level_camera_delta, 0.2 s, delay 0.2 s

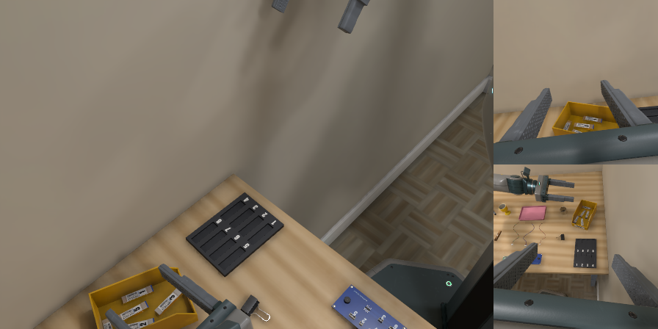R 99 411 663, -39 73 -55, -65 20 73, 128. L -154 653 312, -71 23 66, 68 0 73, 85. Camera 835, 0 76 65, 100 0 0

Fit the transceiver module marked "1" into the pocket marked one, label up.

R500500500500500500500 L492516510494508497491
